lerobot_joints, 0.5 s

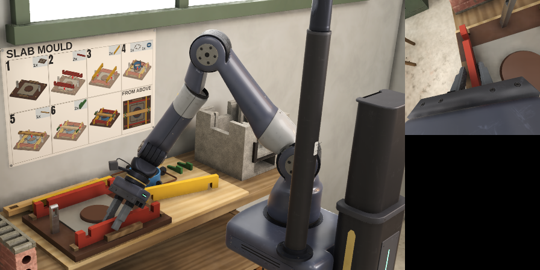R joints -33 48 100 -101 -33 -125, 399 364 67, 0 64 -77, 100 -1 -1, 31. Torso joints 460. Base. Camera -774 1233 879, 65 -67 -35, -71 -71 4
{"j1.pos": -33.1, "j2.pos": 48.2, "j3.pos": 99.9, "j4.pos": -101.4, "j5.pos": -33.0, "j6.pos": -125.4, "grip.pos": 28, "t1.pos": 460.2, "forward.pos": 0.0, "left.pos": 0.0, "turn_left.pos": 0.0}

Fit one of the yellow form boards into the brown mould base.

{"j1.pos": -32.0, "j2.pos": 44.1, "j3.pos": 101.6, "j4.pos": -104.7, "j5.pos": -34.0, "j6.pos": -122.0, "grip.pos": 28, "t1.pos": 460.2, "forward.pos": 0.0, "left.pos": 0.1, "turn_left.pos": 0.0}
